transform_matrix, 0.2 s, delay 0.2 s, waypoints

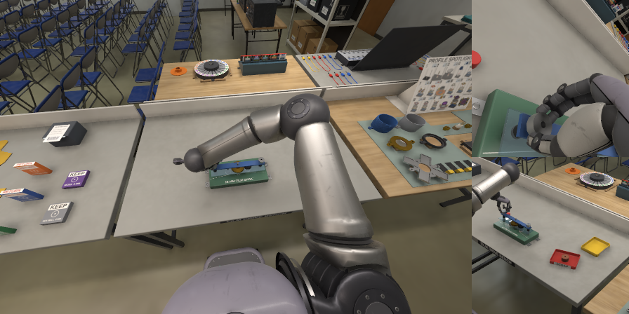R 476 32 903, 0 0 -100, 88 -47 0, 18, tips 11 23 104, 20 54 105, 5 54 105, -8 34 50. Base. Head -8 55. Camera 122 -11 1452, 57 -8 -82, -14 -99 0
matrix: 0.474 0.880 -0.004 0.476 0.880 -0.474 0.002 0.032 0.000 -0.004 -1.000 0.903; gripper: 0.018; thumb: 0.011 0.023 0.104; index: 0.020 0.054 0.105; middle: 0.005 0.054 0.105; ring: -0.008 0.034 0.050
base: 0.000 0.000 0.000
head: -0.138 0.960

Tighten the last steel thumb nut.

matrix: 0.998 0.066 -0.003 0.474 0.066 -0.998 -0.002 0.032 -0.003 0.002 -1.000 0.903; gripper: 0.003; thumb: 0.016 0.047 0.095; index: 0.018 0.042 0.101; middle: 0.004 0.042 0.100; ring: -0.008 0.035 0.048
head: -0.120 0.942
